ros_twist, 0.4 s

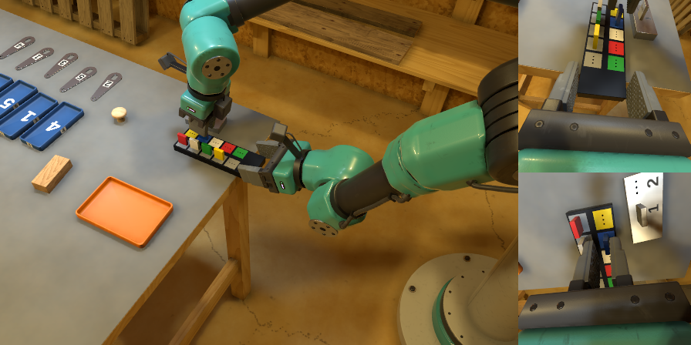R 835 -60 880, 18 -10 -98, -46 -89 1, 16. L 729 11 849, 83 -44 -34, -47 -88 0, 60. Camera 711 621 1545, 1 -64 -77, -100 -1 0

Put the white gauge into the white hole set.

right_twist: {linear: {x: 0.030, y: 0.040, z: 0.021}, angular: {x: -0.26, y: -0.51, z: 0.00}}
right_gripper: {position: 0.016}
left_twist: {linear: {x: 0.000, y: 0.000, z: 0.000}, angular: {x: 0.00, y: 0.00, z: 0.00}}
left_gripper: {position: 0.048}
